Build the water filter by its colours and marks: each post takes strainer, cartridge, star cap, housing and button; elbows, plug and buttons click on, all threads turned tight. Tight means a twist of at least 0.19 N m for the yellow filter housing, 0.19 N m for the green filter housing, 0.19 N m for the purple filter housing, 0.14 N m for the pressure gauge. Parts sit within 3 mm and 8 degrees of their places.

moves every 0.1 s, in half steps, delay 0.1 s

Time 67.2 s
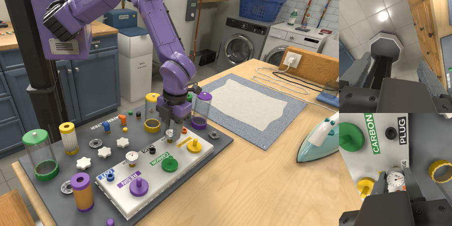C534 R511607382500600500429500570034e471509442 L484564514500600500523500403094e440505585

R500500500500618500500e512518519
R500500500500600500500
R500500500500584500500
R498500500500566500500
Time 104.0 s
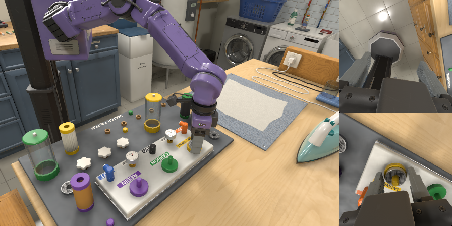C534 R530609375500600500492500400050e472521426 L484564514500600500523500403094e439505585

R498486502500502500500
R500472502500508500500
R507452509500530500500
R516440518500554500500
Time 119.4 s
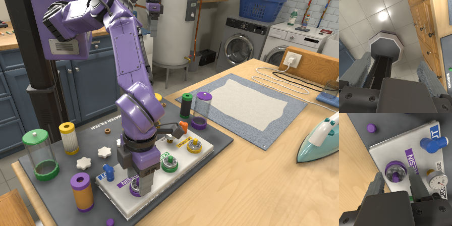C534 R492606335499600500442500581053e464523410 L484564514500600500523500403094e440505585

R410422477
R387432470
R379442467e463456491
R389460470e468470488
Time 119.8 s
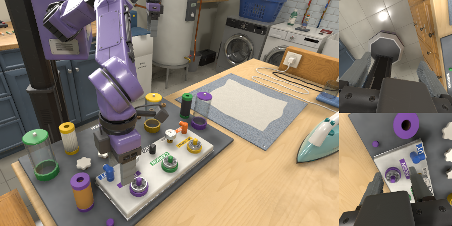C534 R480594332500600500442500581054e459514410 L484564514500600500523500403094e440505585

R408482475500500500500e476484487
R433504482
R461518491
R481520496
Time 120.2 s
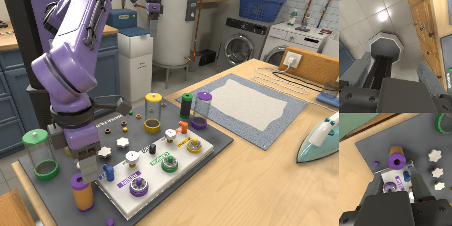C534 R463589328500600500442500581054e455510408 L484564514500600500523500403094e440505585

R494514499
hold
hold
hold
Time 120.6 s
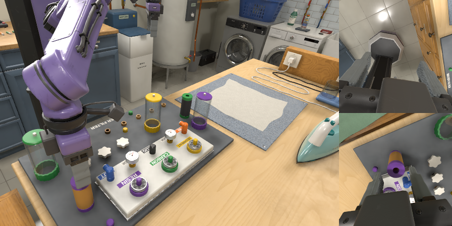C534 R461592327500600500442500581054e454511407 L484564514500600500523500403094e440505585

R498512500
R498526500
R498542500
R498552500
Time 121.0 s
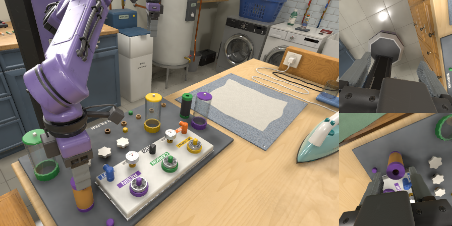C534 R461594327500600500442500581054e454512407 L484564514500600500523500403094e440505585

R500548502
R500538502
hold
R500508500500500498480
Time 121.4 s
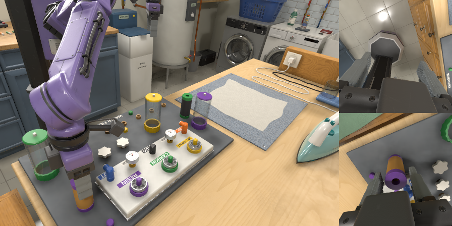C534 R461602327500600500442500581054e455515405 L484564514500600500523500403094e440505585

hold
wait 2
R500500500500500500493
R500500500500500500504
hold
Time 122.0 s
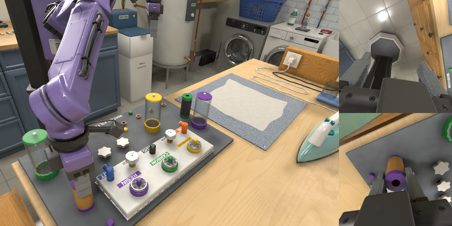C534 R461602327500600500442500581039e455515405 L484564514500600500523500403094e440505585

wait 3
R500486500
R506468501
R525440507500496500500
R550420516500492500500
R582412524500486500500e514478534
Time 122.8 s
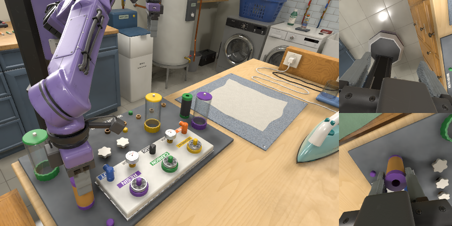C534 R462598327500600500441500581039e455513406 L484564513500600500523500403094e440505585

R605414531500482500500
R615424532500480500500
R611438530500482500500
R592460525500486500500
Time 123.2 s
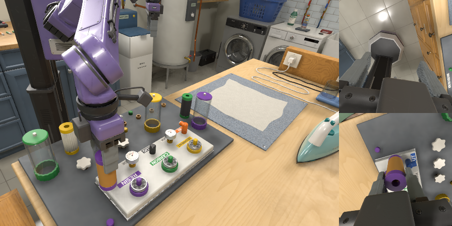C534 R477584332500600500434500575039e457510411 L484564514500600500523500403094e439505585

R573482521500490500500
R548504514
R525518509500496500500
R510516503
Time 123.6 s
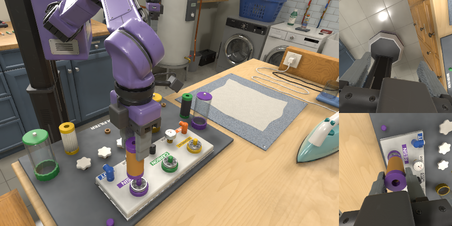C534 R491580335500600500429500571039e459511412 L484564514500600500523500403094e439505585

hold
R498502500
R498500500
hold
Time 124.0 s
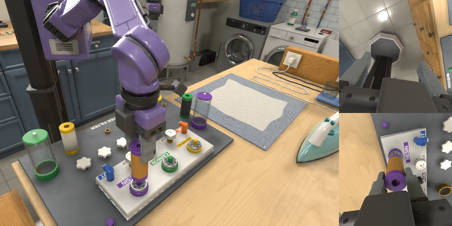C534 R492582336500600500429500570039e460512412 L484564514500600500523500403094e439505585

hold
R500508500
R498518500
R498528500
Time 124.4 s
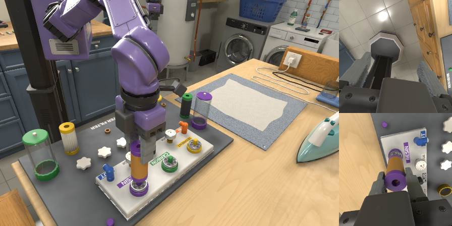C534 R492583336500600500429500570039e460512412 L484564514500600500523500403094e439505585

R498534500
R500532502
R500526502
hold
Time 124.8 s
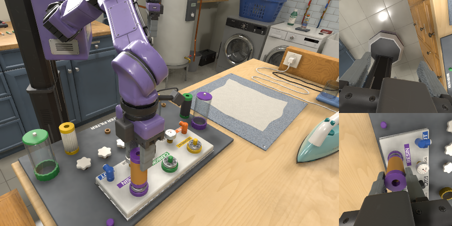C534 R492588336500600500429500570039e460514411 L484564514500600500523500403094e439505585

R500506500
hold
hold
hold
R500500500500500500510
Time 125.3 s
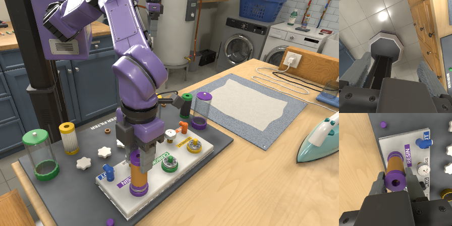C534 R492590336500600500429500570039e461515411 L484564514500600500523500403094e439505585

hold
hold
hold
R500496502
R500484502
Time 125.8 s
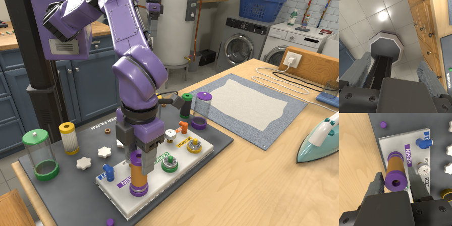C534 R492590336500600500429500570049e461515411 L484564514500600500523500403094e439505585

R498468502e499490506
R494444503e495480511
R487428508500500500505
R465436523500496500500
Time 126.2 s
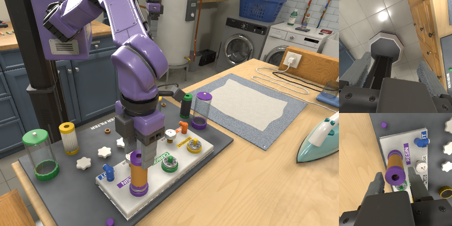C534 R491584336500600500429500570049e461513412 L484564514500600500523500403094e439505585

R441456540500490500500
R409486558500484500500
R388506573500480500500
R375518582500476500500e486438580
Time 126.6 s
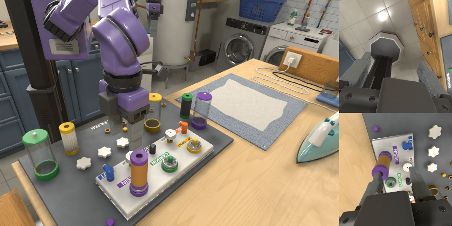C534 R481577342500600499425501566054e459504419 L484564514500600500523500403094e440505585

R370522585500476502500
R368524585500476502500
R368526585502476502500
R370526583502474502500
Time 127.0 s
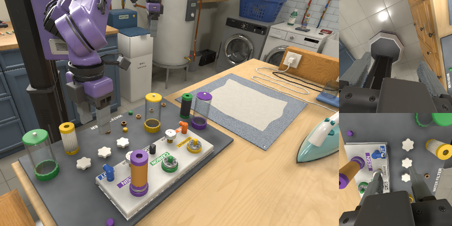C534 R460581356501600499416501555054e456494432 L484564514500600500523500403094e440505585

R375528580502476502500e471466542
R396536568500480502500
R420544555500486502500
R450544535
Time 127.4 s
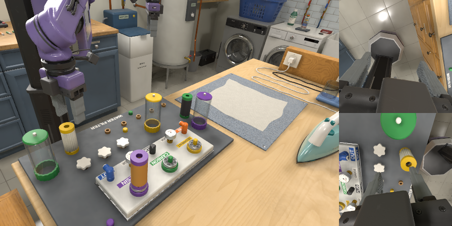C534 R441586369501600499410501544054e450488440 L484564514500600500523500403094e440505585

R474538517
R489524505
hold
hold
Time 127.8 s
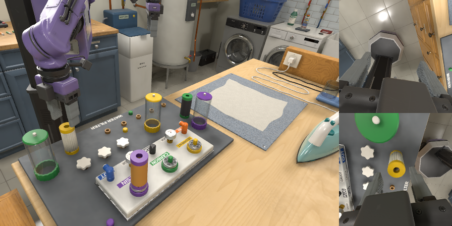C534 R436592372500600500409500542054e449487439 L484564514500600500523500403094e440505585

hold
hold
hold
R498512500
R498524500
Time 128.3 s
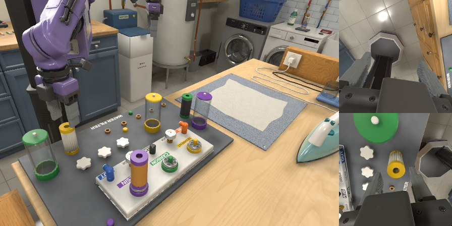C534 R436592372500600500409500542054e449487438 L484564514500600500523500403094e440505585

R498542500
R498552500
R500550500
R500538502
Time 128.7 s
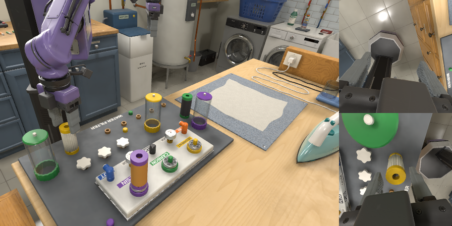C534 R436599372500600500409500542054e450488435 L484564514500600500523500403094e440505585

hold
R498508502500498500480
hold
hold
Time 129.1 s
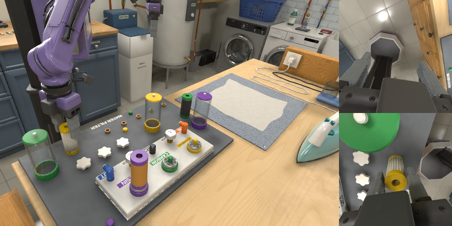C534 R436602372500600500409500541038e450490431 L484564514500600500523500403094e440505585

hold
hold
R500500500500500500495
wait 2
R502484500
R508466501
R533448502
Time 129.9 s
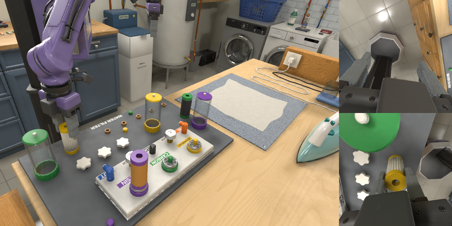C534 R436601372500600500409500541038e450490431 L484564514500600500523500403094e440505585

R563438504e517498556
R601444505
R634454505
R652466507
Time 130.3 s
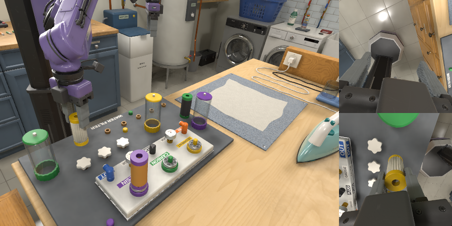C534 R447592372500600500409500541038e452489440 L484564514500600500523500403094e440505585

R658468506e532522530
R660470508e533526520
R660468508e534528510
R660470508e532530500
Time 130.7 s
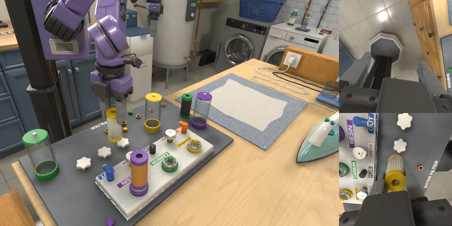C534 R473587373499600500409499541038e457492446 L484564514500600500523500403094e440505585

R660470508e533534490
R662470507e534538480
R662470507e533544472
R658470506e533550461
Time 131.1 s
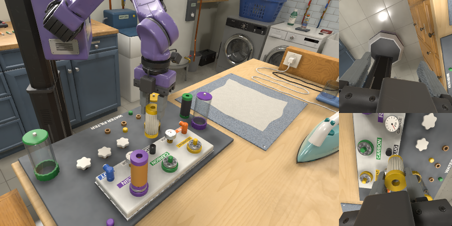C534 R500582374499600500409499541038e463498445 L484564514500600500523500403094e440505585

R648474505e534556453
R628488504
R601506503
R567520502
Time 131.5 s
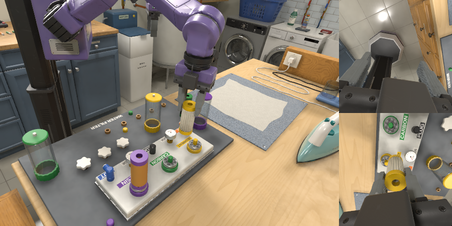C534 R523578375499600500409499541038e469507438 L484564514500600500523500403094e439505585

R536526499
R514520498
hold
hold
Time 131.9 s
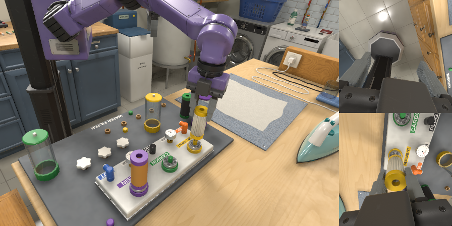C534 R530582375500600500409500541038e471513434 L484564514500600500523500403094e439505585

hold
hold
R500508500
R500518500
R500530502
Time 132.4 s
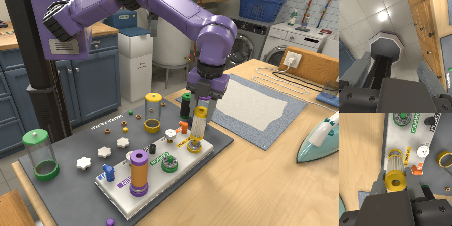C534 R530583375500600500409500541038e472513434 L484564514500600500523500403094e440505585

R500534502
R500532502
R500526500
R500516500
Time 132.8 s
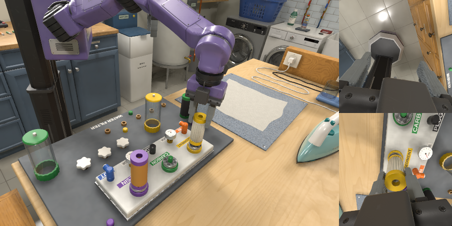C534 R530588376500600500409500541038e473515434 L484564514500600500523500403094e440505585

hold
R500502500
hold
hold
R500500500500500500511
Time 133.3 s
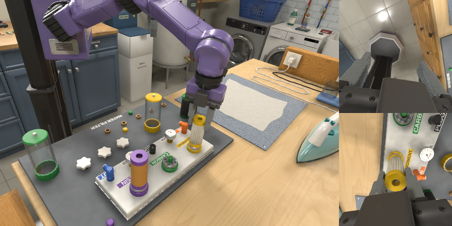C534 R530590375500600500409500541038e473516434 L484564514500600500523500403094e440505585

hold
hold
hold
R498490500
R498476500
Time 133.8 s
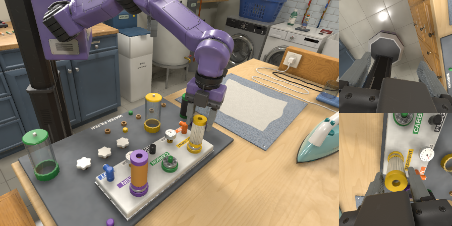C534 R530590375500600500409500541049e473516434 L484564514500600500523500403094e440505585

R499458504
R499444510
R498442534500492500505e490468532
R495450571500478500500e488456562
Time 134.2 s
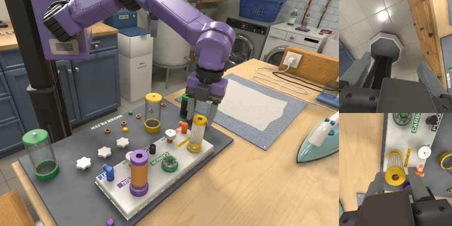C534 R530584376500600500409500541049e472513435 L484564514500600500523500403094e440505585

R492464610500460500500e484448593
R489472638500448500500e474444608
R488478655500440502500e466448613
R486482661500438502500e460454610
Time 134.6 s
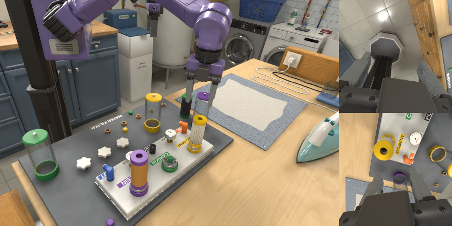C534 R529577391501600500403501524054e469505448 L484564514500600500523500403094e440505585

R488486655500438502500e457462602
R487490647502442502500e455470592
R490508624502450502500
R492536598502464502500
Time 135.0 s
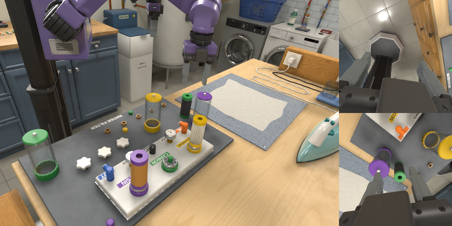C534 R527575416501600499401500489054e462498465 L484564514500600500523500403094e440505585

R496564563
R498584533500490500500
R500582512
R499566504
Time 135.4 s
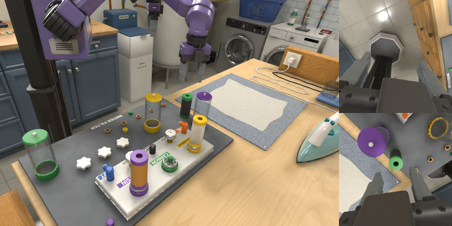C534 R526583429500600500403500474054e461499473 L484564514500600500523500403094e440505585

R498542500
hold
R498508500
hold
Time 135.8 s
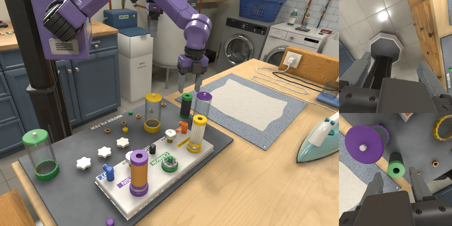C534 R526592430500600500404500473054e463502473 L484564514500600500523500403094e440505585

hold
hold
R500510500e504510503
R498524500e510514503
R498542500e514520502
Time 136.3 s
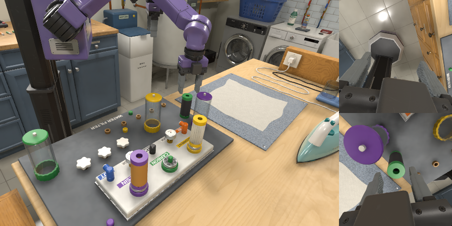C534 R526592430500600500404500473054e463502473 L484564514500600500523500403094e440505585

R498552500e518522498
R500548500e518522498
R500536500
R500520500
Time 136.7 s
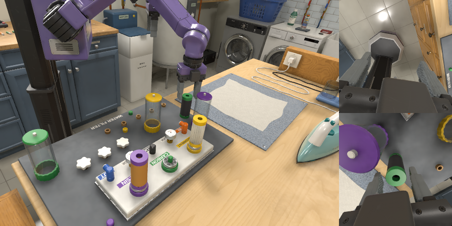C534 R526600430500600500404500473054e466505473 L484564514500600500523500403094e439505585

R500510500500500500480
hold
R500500500
hold
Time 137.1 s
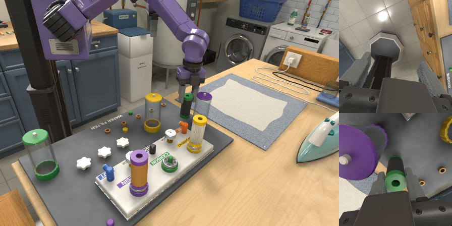C534 R526602430500600500404500473039e467507473 L484564514500600500523500403094e440505585

hold
R500500500500500500493
R500500500500500500504
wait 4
R498484500
R498464496
R490428485
R480402468
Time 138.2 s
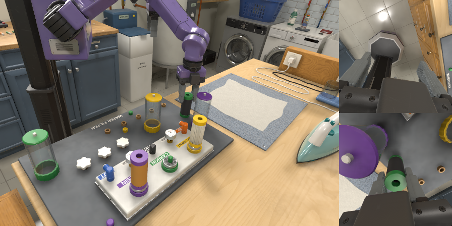C534 R526600429500600500404500473039e466506473 L484564514500600500523500403094e440505585

R462396436e467452478
R446410406e471456463
R434438379e483466450
R432462365
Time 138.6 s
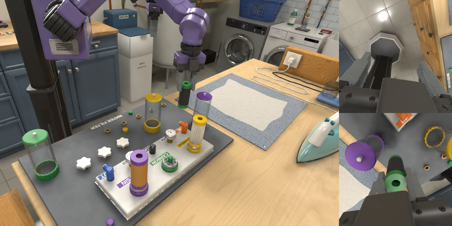C534 R521585421500600500404500473039e461498470 L484564514500600500523500403094e440505585

R437478355
R448484349
R466486345e515510395
R482486341e520524387
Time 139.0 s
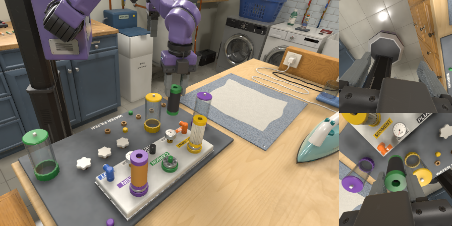C534 R511579398500600500404500473039e460494457 L484564514500600500523500403094e440505585

R498490341e521538378
R508494344e518550375
R513506363e515558383
R514516385e511560400
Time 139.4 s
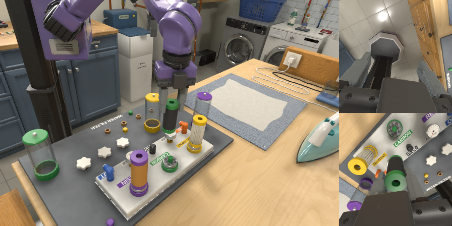C534 R509578372500600501404500473039e463499437 L484564514500600500523500403094e439505585

R510524424
R507524457
R504518483
hold
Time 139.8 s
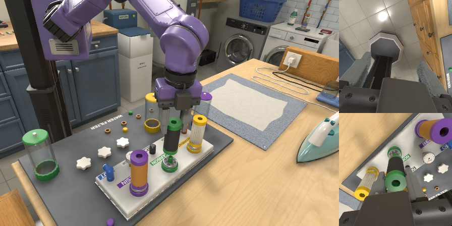C534 R510581356500600500404500473039e464508424 L484564513500600500523500403094e439505585

hold
hold
hold
R502508500
R502518502
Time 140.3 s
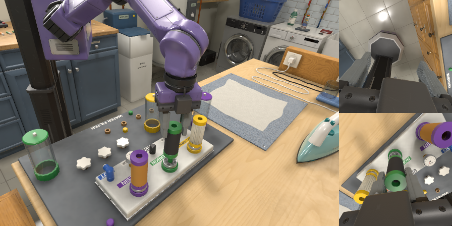C534 R511582355500600500404500473039e464509423 L484564514500600500523500403094e439505585

R502528502
R502534500
R500532500
R500526500
